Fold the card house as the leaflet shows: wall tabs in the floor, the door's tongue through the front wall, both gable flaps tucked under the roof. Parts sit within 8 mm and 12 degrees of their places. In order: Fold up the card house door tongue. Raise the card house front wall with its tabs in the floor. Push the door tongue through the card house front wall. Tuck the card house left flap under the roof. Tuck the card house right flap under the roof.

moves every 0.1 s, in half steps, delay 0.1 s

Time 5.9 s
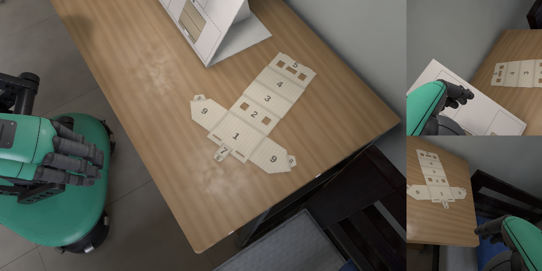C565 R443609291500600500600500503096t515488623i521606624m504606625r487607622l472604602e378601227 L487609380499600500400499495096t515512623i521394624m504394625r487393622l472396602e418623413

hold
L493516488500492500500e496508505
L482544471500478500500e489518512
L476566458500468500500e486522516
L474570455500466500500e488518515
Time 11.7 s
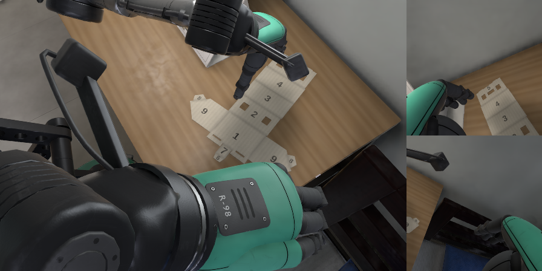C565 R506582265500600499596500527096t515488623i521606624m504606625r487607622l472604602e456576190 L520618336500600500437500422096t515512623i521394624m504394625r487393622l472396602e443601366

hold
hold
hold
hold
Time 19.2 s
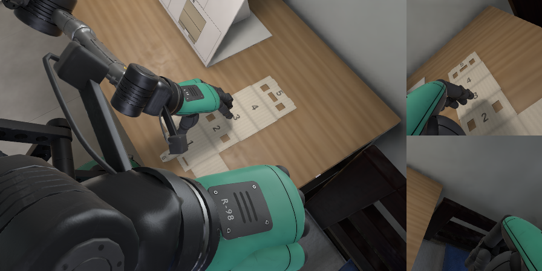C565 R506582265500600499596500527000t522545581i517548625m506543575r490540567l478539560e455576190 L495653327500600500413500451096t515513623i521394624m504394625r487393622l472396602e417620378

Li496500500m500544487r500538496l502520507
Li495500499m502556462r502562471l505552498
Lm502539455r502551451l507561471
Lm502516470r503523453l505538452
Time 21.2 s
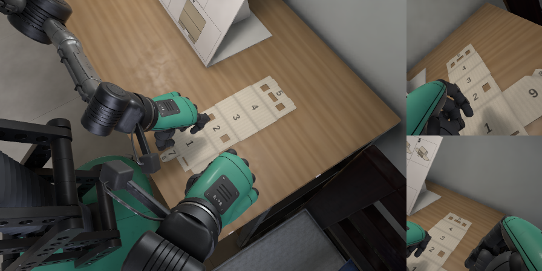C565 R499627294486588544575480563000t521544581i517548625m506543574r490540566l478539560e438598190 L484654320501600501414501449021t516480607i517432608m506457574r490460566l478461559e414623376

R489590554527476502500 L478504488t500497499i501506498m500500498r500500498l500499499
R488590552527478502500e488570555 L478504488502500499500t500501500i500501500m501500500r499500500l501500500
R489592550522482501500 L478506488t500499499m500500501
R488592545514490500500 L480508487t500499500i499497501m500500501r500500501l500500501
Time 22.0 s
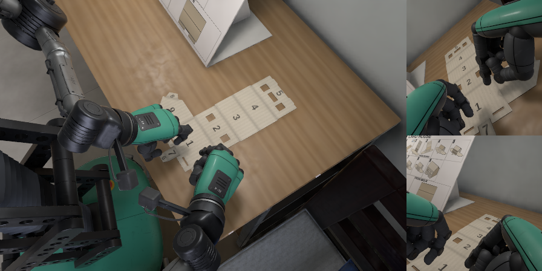C565 R495655310475577559563467570000t521544581i517548625m506543574r490540566l478539560e434616206 L475657315502600502414503448016t517475606i517432608m506457574r490460566l478461560e410625374

L489510493
R500500500 L495504496
hold
L500500500
R500500500
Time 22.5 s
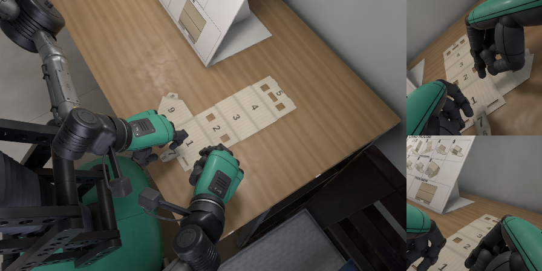C565 R495655310475577558563467570000t521544581i517548625m506543574r490540566l478539560e434616206 L474659314503600502414503448015t517474606i517432608m506457574r490460566l478461560e409626373

R498508501 L500508500
R496520500 L500518500
R493528500 L498526501
R491528501 L498528501
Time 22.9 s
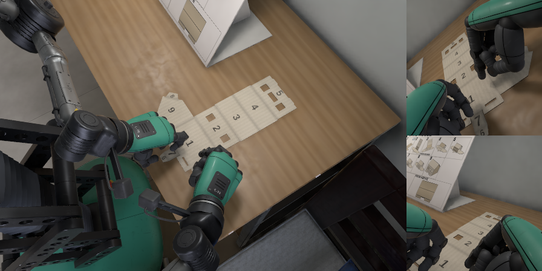C565 R494658310475577558563467570000t521544581i517548625m506543574r490540566l478539560e433617207 L474662314503600502414503448015t517474606i517432608m506457574r490460566l478461560e408626373

R494520502 L500520500
L500508500502500499500e503496505
hold
hold
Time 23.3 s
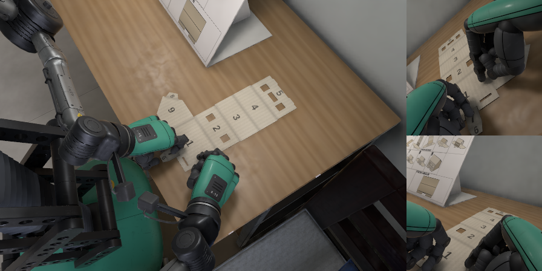C565 R493661310475577558563467570000t521544581i517548625m506543574r490540566l478539560e432618208 L474665314503600503414504448015t517474606i517432608m506457574r490460566l478461560e408626374

hold
R500504500
R500508500
R500512500
R500516500
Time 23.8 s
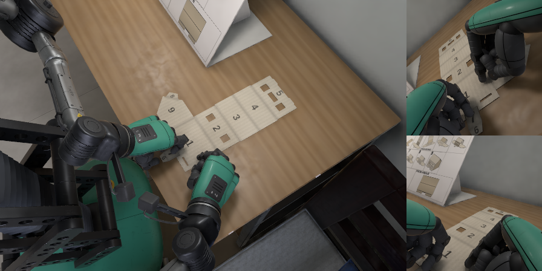C565 R493662310475577559563467570000t521544581i517548624m506543574r490540566l478539560e432618208 L474665314503600503414504448015t517474606i517432608m506457574r490460566l478461560e408626374

hold
R499516498
Ri499500500
hold
hold
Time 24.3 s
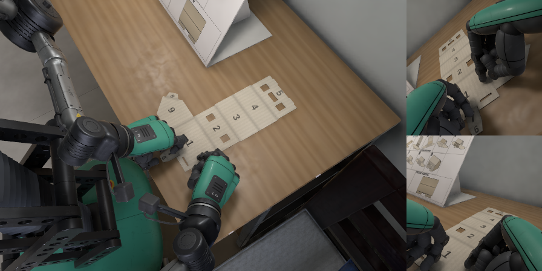C565 R494662310475577559563466570000t521544581i517547624m506543574r490540566l478539560e432619208 L474665314503600503414504448015t517474606i517432608m506457574r490460566l478461560e408626374

R499518498 L503504501
Ri500501500 L503510501
L500514500
R499516498 L500516500
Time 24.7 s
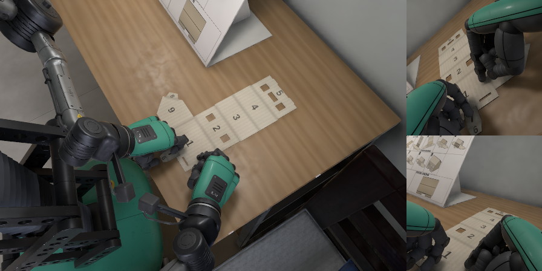C565 R494662310476577560563466570000t521544581i518547624m506543574r490540566l478539560e432619209 L474665314504600502415504448015t517474606i517432607m506457574r490460566l478461560e408626374

R499516498497500502500i499502501 L500518500
Ri499503501 L500518500i500500502
Ri499502501 L501518502
R500516500i500499500
Lt500501502
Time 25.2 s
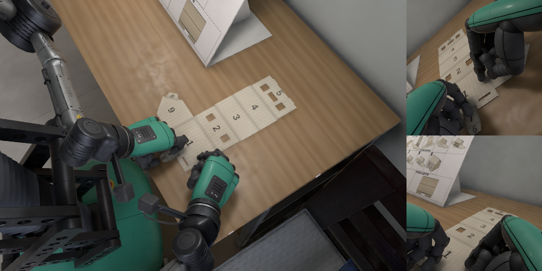C565 R493662310475577559563466570000t521544581i517548625m506543574r490540566l478539560e432619208 L474666314504600502415505448015t517474605i517432606m506457574r490460566l478461560e408626374

Ri499500500 Li499500503
L503502501500500500500
Ri499501500 L503508501499500503500t500501503i499500504
L501516502497500507500t500501501
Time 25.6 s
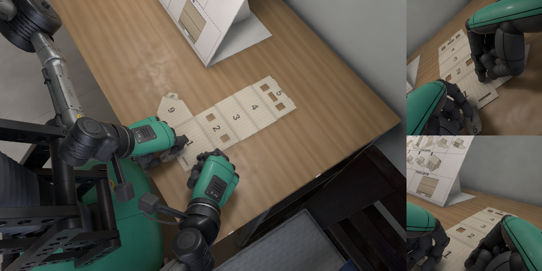C565 R494662310475577559563466570000t521544581i517547624m506543574r490540566l478539560e432619208 L474665314504600502415505448015t517474607i517433608m506457574r490460566l478461560e408626374

L498520501498502508500i499498503
hold
Lt500499500i499497503
hold
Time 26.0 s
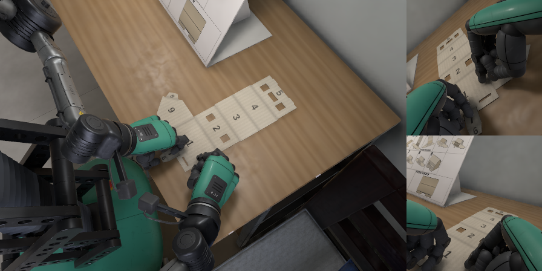C565 R493662310475577559563466570000t521544581i517547624m506543574r490540566l478539560e432619209 L474665314502600500414502448015t517474607i517433607m506457574r490460566l478461560e408626374

Lt500498500i499499503
Lt500495500i500504502
Ri499502501 L498518501500500504500
L497518499i500504501
Ri499504501 Lt500501500i500504501
Lt500502500
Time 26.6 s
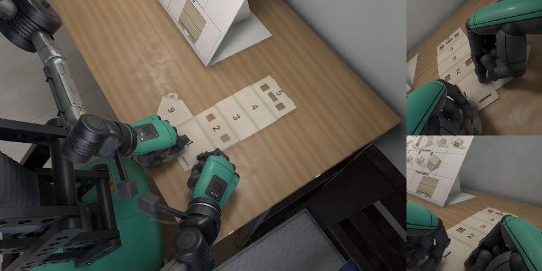C565 R494662310475577559563466570000t521544581i517547624m506543574r490540566l478539560e432619208 L474665314502600500415502448010t517471606i518435606m506457574r490460566l478461560e408626374

Ri499502501
hold
hold
Ri499501500
Lt501499500i500500501
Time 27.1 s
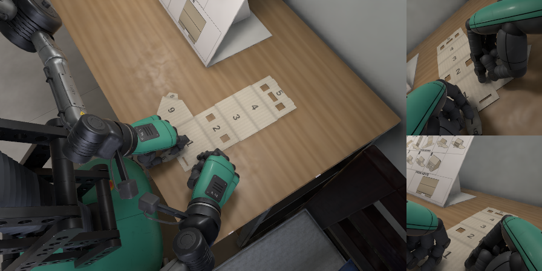C565 R494662310475577559563466570000t521544581i517548624m506543574r490540566l478539560e432619208 L475666314503600500415502448011t517472606i518436606m506457574r490460566l478461560e408626374

Lt501497499i500502500m500500498r500500498l501500498
Ri499502501 Lt501496499i500503500m500500497r500500497
Ri499501501 Lm500500497r500500497l501500497
Lm500500497r500500497
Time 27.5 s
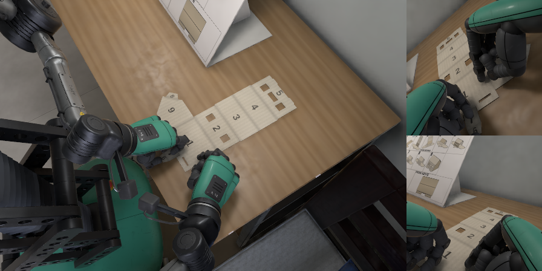C565 R493662310475577559563466570000t521544581i517548624m506543574r490540566l478539560e432619208 L474666314502600500415502448009t517470605i518435605m506457571r490460564l479461557e408626374

Ri499502500 Lm500500497r500500497l501500497
Ri499501500
Ri499503501 Lt501497499m500500497r500500497l500500498
Ri498506501 L497516499498500508500m500500497l500500498
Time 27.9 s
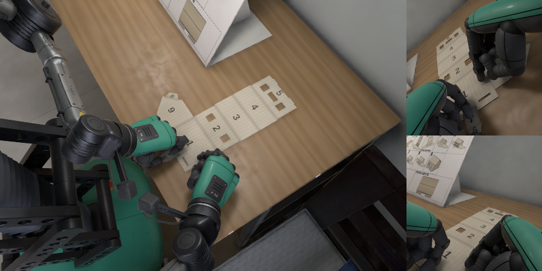C565 R494662310475577559563466570000t521544581i517548624m506543574r490540566l478539560e432619208 L474666314502600500415502448009t517470605i518436605m506457569r490460561l479461555e408626374

Ri499504501 L498514501494500516500
Ri499505501 L500514500491500520500m500500497r500499498l500499498
Ri500499500 L500512500490502521500
Ri500498499 L500512500490502521500
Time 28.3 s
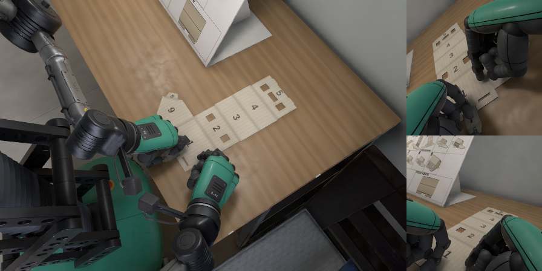C565 R493662310475577559563466570000t521544581i517549624m506543574r490540566l478539560e432619208 L474666314494600496415493448009t517470606i518437604m506457565r490460558l479460552e408626373

Ri500497499 L500512500490502521500m500499499r499499499l500499499
Ri500496499 L500512500490500521500
Ri501495498 L500512500490500521500
Ri500498499 L500514500491500523500i500502501m500499499r500499499l500499499
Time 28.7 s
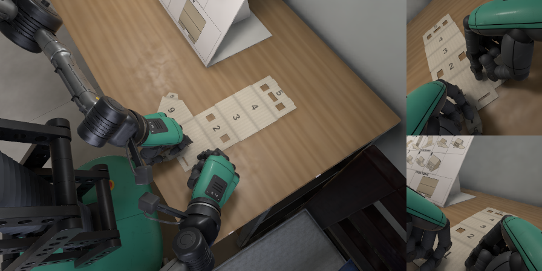C565 R494662310476577559563466570000t521544581i517548624m506543574r490540566l478539560e432619209 L474665314483598489416480449009t517470606i518437605m506456563r490459557l478459551e409626373

Ri500496498 L500514500489502524500
Ri501493497 L500516500489502524500
Ri500496499 L500516500489502524500
Ri502491496 L497518499490500518500
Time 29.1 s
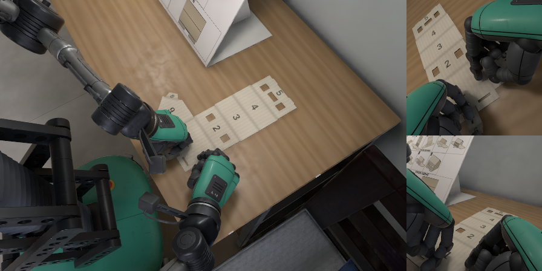C565 R494662311476577559563466570000t521544581i517547624m506543574r490540566l478539560e432619209 L474664314472594482419467451009t518470607i518438605m506455562r490458556l478458551e411626371

Ri501493497 Lt500496498i500502502r500499500
Ri501491496 L492520495498502508500
Ri501490496 Lt500498500
Ri502491496 Lt500498500i500500502
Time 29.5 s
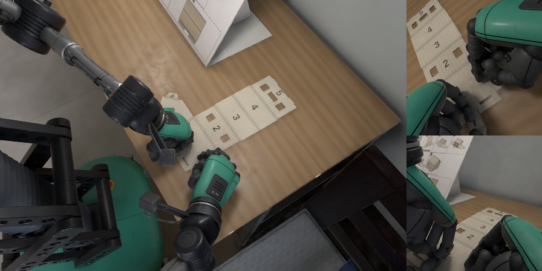C565 R494662311476577559563466570000t521544581i518545623m506543574r490540566l478539560e432619209 L475663315469593480421463452003t518466605i519442604m506455562r490457556l478458551e411625371

Ri502489495 Lt500498500i500501502
Ri502490495 Lt500498500
Lt500498500i500500503
Ri501492496 Lt500498500i499499503
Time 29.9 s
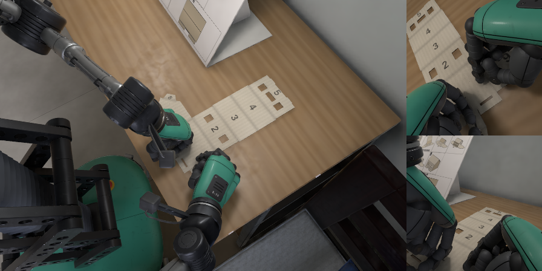C565 R494662311475577559563466570000t521544581i518542622m506543574r490540566l478539560e432619209 L475664314468593480421463452000t518464605i519445603m506455562r490457556l478458551e411626371

L502500499500500500500t500498499
Lt500498500i500500502
Ri501494497 Lt500498500i500501501
Lt500498500i500502500
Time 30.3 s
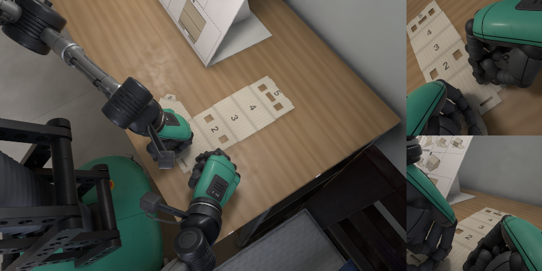C565 R494662311475577559563466570000t521544581i519541622m506543574r490540566l478539560e432619209 L475663314469593480420463452000t518461604i519446606m506455562r490457556l478458551e411626371

Ri501494497 Lt500498500i500502500
Lt500498500i500502500
Ri501496498 L502502499502500499500
L500498500509500487500t500501500i500499500m500500502r500501502l500501501
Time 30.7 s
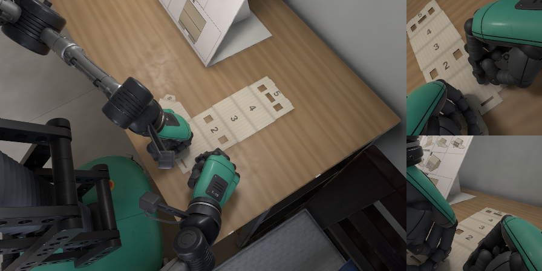C565 R494662311475577559563466570000t521544581i519540621m506543574r490540566l478539560e432619209 L475663314469593480421463452000t518460605i519448606m506455562r490457556l478458551e411626371

Ri500497498 L497494499517500475500t500505501i499494501m500501507r500503504l501502505
L496492498520500468500t500507501i499492501m500501507r500502508l501502508
R496516498i500496498 L492492495522500467500t500506501i499493501m500501508r500501507
L489498493521500466500l500501504
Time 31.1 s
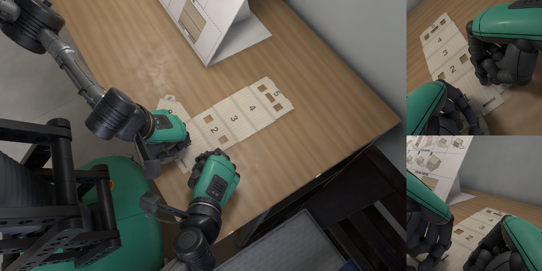C565 R494662311475577559563466570000t521544581i519541621m506543574r490540566l478539560e432619209 L475662314486599491416484449002t518465606i518441607m506456569r490460563l479460557e409626372

L486502490520500468500m500501503r500500502
L490504492513500480500m500500502
hold
Ri500497499
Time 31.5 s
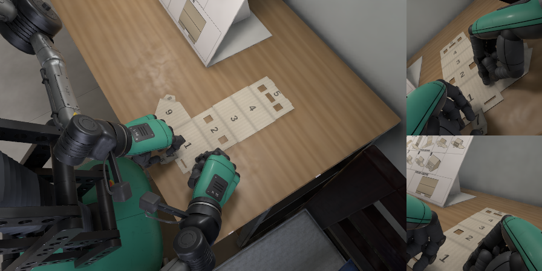C565 R494662311475577559563466570000t521544581i519540621m506543574r490540566l478539560e432619209 L473662313505600503415506448005t518467606i518438607m507457574r490460566l478461559e408626372

hold
hold
R498516497i499501500
Ri499502500 L503502501
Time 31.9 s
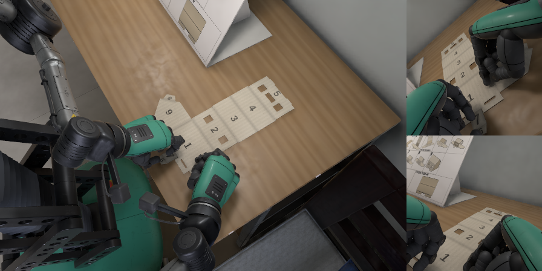C565 R494662310475577559563467570000t521543581i518541622m506543574r490540566l478539560e432619208 L473662313504600503415505448005t518467606i518438607m507457574r490460566l478461559e408626372

Ri498502500
R500514500i498504501
Ri498505501 L503500501
Ri497505501
Ri497506502
Ri497507502 L503502501t499506501i499495500
L504502502498500501500t499507501i499494500
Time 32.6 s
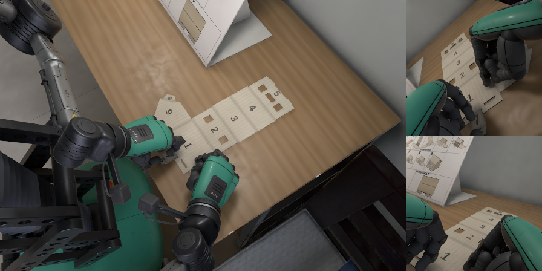C565 R493662310475577559563467570000t521543581i518542622m506543574r490540566l478539560e432619208 L473662313504600503415505448005t518468606i518438607m507457574r490460566l478461559e408626372

Ri497507502 L504502502498500504500
Ri496508502 L503502505
Ri496509502 L503500505498500504500t500501499
Ri496510503
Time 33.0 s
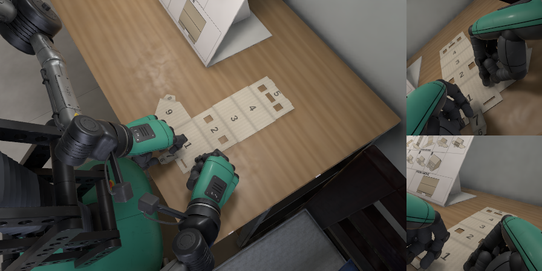C565 R493662310475577559563467570000t521543581i518542622m506543574r490540566l478539560e432618208 L473663314503600502415503448015t517474607i517432608m507457574r490460566l478461559e408626373

L504500502498500504500
Ri497506502 L504502502498500504500
Ri497507502
Ri496508502
